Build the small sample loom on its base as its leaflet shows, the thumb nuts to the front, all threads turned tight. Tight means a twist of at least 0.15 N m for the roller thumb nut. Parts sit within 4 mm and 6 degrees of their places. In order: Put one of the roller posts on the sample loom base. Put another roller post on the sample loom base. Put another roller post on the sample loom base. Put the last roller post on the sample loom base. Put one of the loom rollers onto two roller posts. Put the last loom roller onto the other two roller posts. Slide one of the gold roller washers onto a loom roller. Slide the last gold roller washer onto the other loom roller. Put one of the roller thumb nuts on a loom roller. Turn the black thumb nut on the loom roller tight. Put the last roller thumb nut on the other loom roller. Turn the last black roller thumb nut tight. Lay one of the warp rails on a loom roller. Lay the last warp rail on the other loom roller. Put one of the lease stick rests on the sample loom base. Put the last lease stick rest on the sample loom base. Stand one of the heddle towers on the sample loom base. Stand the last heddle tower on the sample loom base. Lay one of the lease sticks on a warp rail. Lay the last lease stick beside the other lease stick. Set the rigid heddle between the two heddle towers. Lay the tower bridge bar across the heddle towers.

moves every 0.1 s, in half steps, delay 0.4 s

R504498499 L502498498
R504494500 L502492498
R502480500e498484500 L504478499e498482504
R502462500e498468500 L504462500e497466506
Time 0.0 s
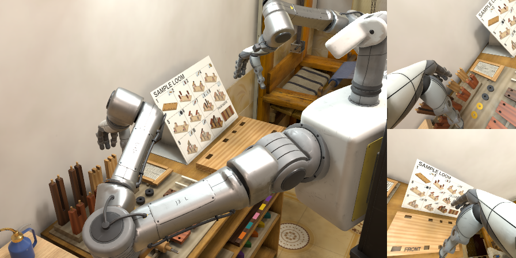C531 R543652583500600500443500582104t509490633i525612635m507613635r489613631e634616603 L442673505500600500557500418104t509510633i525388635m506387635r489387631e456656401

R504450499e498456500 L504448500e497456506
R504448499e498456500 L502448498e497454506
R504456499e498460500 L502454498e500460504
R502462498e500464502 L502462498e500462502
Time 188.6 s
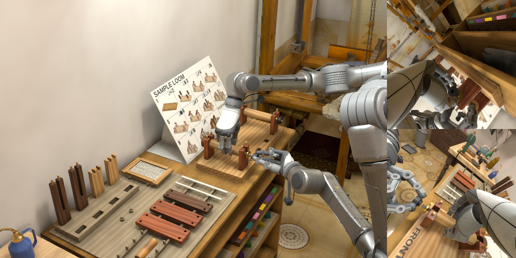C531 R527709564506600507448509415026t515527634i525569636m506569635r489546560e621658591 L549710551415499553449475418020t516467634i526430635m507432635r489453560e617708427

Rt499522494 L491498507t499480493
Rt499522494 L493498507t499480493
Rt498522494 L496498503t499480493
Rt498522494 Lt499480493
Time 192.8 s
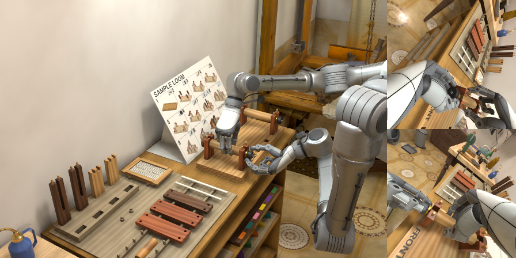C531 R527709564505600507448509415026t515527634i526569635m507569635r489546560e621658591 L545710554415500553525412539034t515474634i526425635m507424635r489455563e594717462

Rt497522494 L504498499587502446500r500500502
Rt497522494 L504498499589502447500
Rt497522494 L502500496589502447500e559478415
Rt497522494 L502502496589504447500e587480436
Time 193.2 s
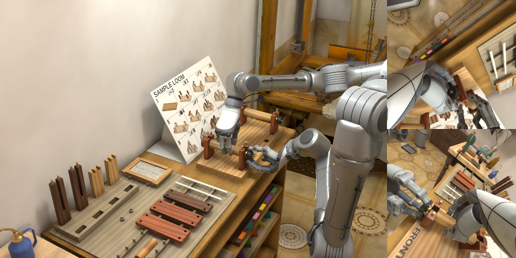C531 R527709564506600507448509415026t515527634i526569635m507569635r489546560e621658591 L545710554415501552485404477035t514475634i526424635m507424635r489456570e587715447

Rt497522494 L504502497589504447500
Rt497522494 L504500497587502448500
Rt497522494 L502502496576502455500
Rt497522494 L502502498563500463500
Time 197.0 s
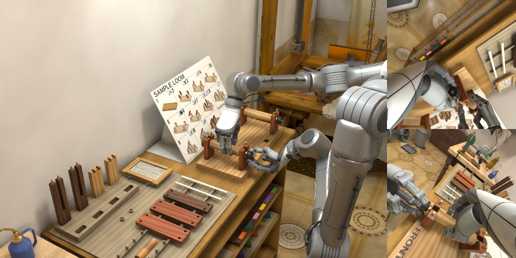C531 R527709564505600507448509415026t515527634i526569635m507569635r489546560e622658591 L545710554415500553507401511021t516467634i526430635m507431635r489455562e582716458

Rt497522494 L504498500419498550500t501480493e530506520
Rt497522494 L504500499428498543500t501480493e532506506
Rt497522494 L502500500450500532500t501480494e522502499
Rt497521494 L502500500476500515500t501480493
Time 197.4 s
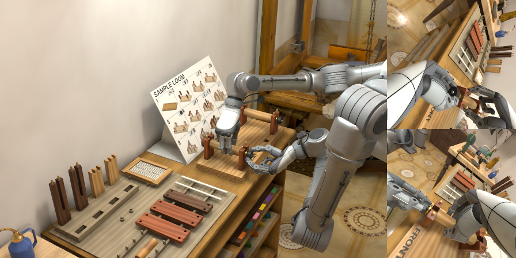C531 R527709564505600507448509415026t515527634i526569635m507569635r489546560e622658591 L545710554415500553541437566021t516467634i526430635m507431635r489454560e579716470

Rt497521494 Lt501480493
Rt497522494 Lt501480493
Rt497522494 Lt501480494
Rt497522494 Lt500490497i499506498m500504498
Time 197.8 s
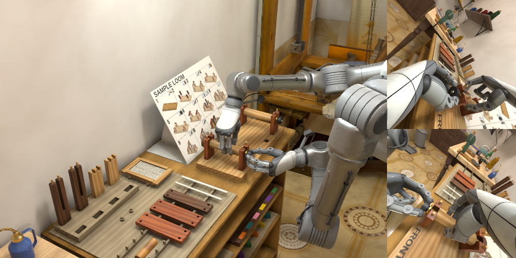C531 R527709564505600507448509415026t515527634i526569635m507569635r489546560e622658591 L545710554415500552551485585021t516467634i526430635m507431635r489453560e583716470

Rt497521494 L502498498498502502500t500500501i500501500m500501500
Rt497521494 L504498499513500494500t500501500i500499500m500499500
Rt497522494 L504498500539498477500i500499500
Rt497522494 L504498500563498462500t500500499i500498500m500499500
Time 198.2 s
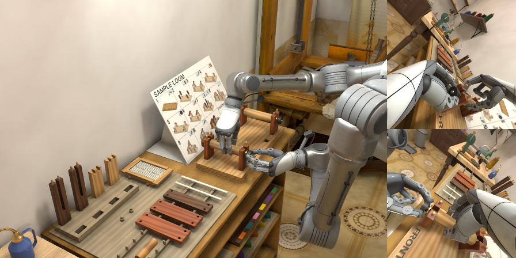C531 R527709564505600507448509415026t515527634i526569635m507569635r489546560e622658591 L545710554415501552551486585021t516467634i526430635m507431635r489453560e583716470

Rt497521494 L504498500578500453500m500499500
Rt497521494 L502498498585500448500t499504500i500495500m500495500
Rt497521494 L502496498589500447500t499505500i500496500m500494500r500502505
Rt497521494 L502496498589500447500t499504500e504500454
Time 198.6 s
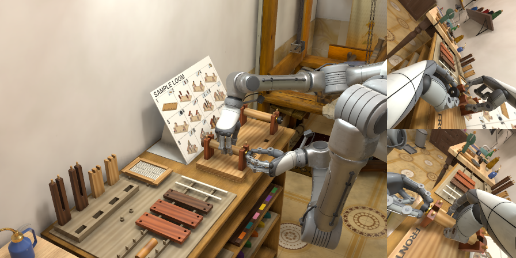C531 R527709564506600507448509415026t515527634i526569635m507569635r489546560e621658591 L545710554414500552548465580025t515470634i526429635m507429635r489453560e588717469

Rt497521494 L502496498589500447500m500499500r500501506e447496441
Rt497521494 L500498498587502446500r500501506e434490427
Rt497521494 L500500498587502446500r500501505
Rt497522494 L502500496589502447500r500501504
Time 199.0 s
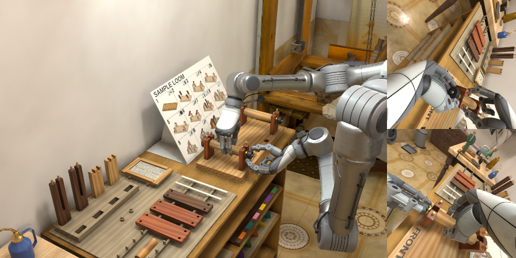C531 R527709564505600507448509415026t515527634i526569635m507569635r489546560e621658591 L545710554414500551524411540034t515474634i526424636m507424635r489454563e595717462

Rt497522494 L504498497589502447500r500501502
Rt497521494 L504498499589504447500e546480409
Rt497521494 L502500498589504447500
Rt497521494 L504500499591502449500
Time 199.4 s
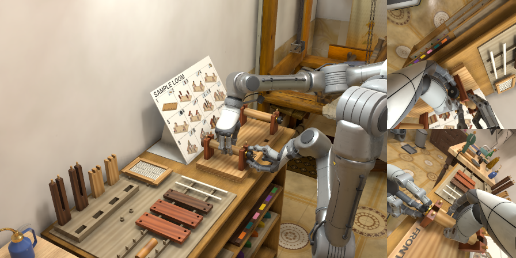C531 R527709564506600507448509415026t515527634i526569635m507569635r489546560e622658591 L545710554414500551486404476035t514475634i526424636m507424635r489456570e590715445

Rt497521494 L504500497591502449500
Rt497521494 L504502497583502452500
Rt497521494 L502502496574500459500
Rt497521494i498489496 L500500498552500472500
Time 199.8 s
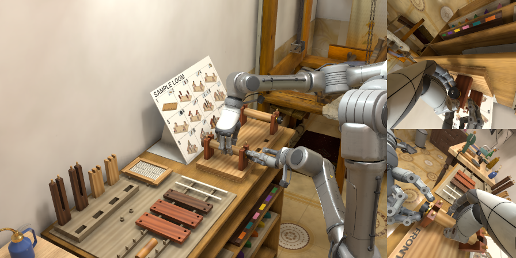C531 R527709564505600507448509415026t515527634i526569635m507569635r489546560e622658591 L545710554414501551455450426035t514475634i526424636m507424635r489457571e605711431

Rt497521494 L500500498526500487500
Rt497521494
Rt497522494
Rt497522494
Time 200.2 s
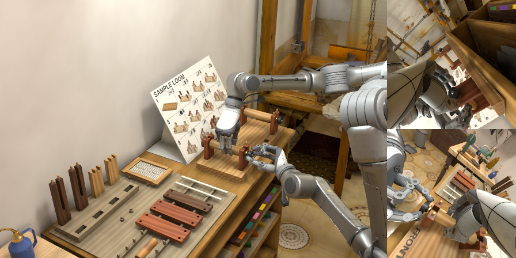C531 R527709564505600507448509415026t515527634i526569635m507569635r489546560e621658591 L545710554414501552449509415035t514475634i526424636m507424635r489457571e620710433

Rt497522494 L504500500498500502500t500497500i500504500m500503500
Rt497521494 L504500500498500504500t501496500i500506500m500504500
Rt497521494 L504498500498500504500m500504500
Rt497522494 Lt501496500i500506500m500505500
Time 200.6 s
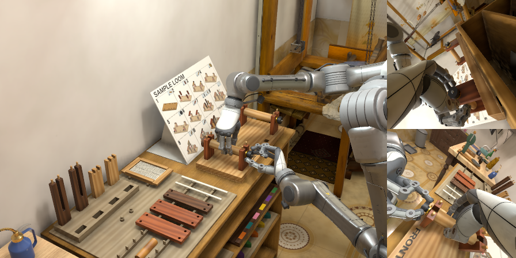C531 R527709564505600507448509415026t515527634i526569635m507569635r489546560e621658591 L545710554414500552449521416035t514475634i526424636m507424635r489457571e622709434

Rt497522494 Li500506500m500505500
Rt497522494 Lt500500501i500501499
Rt497521494 L502498500487500508500i499503499m499500500
Rt497521494 L502498500463500524500t501491498i499505499m500502499r500500499
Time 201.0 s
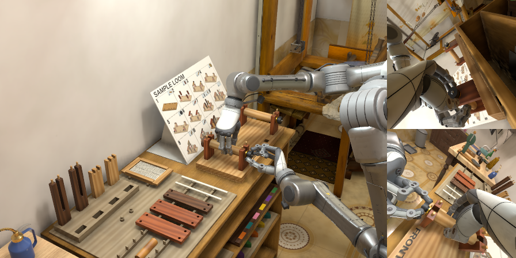C531 R527709564505600507448509415026t515527634i526569635m507569635r489546560e621658591 L545711554414500552449519416026t515471634i526429636m507428635r489457571e622709434

Rt497521494 L502498500441500537500t502482495i498510498m500506498r500500497e444504479
Rt497522494 L502498498424500545500t502477492i498511496m500509496
Rt497522494 L502498500413500552500t502479493i498512496r500500497
Rt497522494 L502496500411500553500t502478493i498513496m499511496r500500497
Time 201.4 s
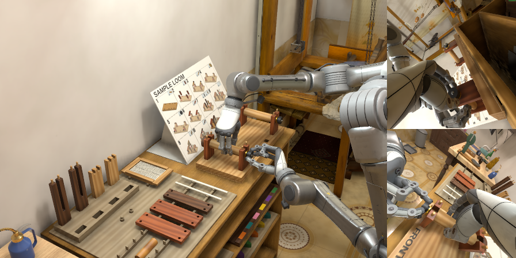C531 R527709564505600507448509415026t515527634i526569635m507569635r489546560e621658591 L545710554414500552449515415025t515472635i526431635m507431635r489457571e621709434

Rt497522494 L502496500413500554500t502479493m500510496r500500497e396520558
Rt497522494 L502496500413498554500t502479493r500500497
Rt497522494 L504496500411498553500t502479493r500499497
Rt497522494 L504496502411498553500t502478493r500499497
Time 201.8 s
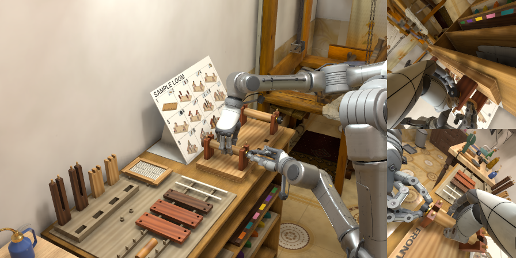C531 R527709564505600507448509415026t515526634i526569635m507569635r489546560e622658591 L545711554415499552456447428021t515469634i526432635m507432635r489457568e597712432

Rt497522494 L504496502411498553500t502478493r500499497e475512604
Rt497522494 L504496502411496553500t502478493
Rt497522494 L504498502411496553500t502478493r500499498
Rt497522494 L504498502413498554500t502478493
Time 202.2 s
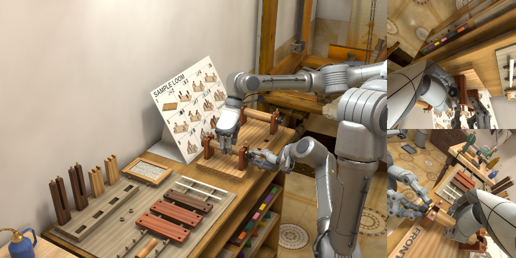C531 R527709564505600507448509415026t515527634i526569635m507569635r489546560e622658591 L545710554415499553488403479021t515469634i526432636m507432635r489456564e584715449

Rt497522494 L504498502413498554500t502478493r500498499e480494560
Rt497522494 L504498502413498554500t502478493e515500540
Rt497522494 L506500503417498550500t502478493e532504522
Rt497522494 L506500501428500545500t502478493e532506506
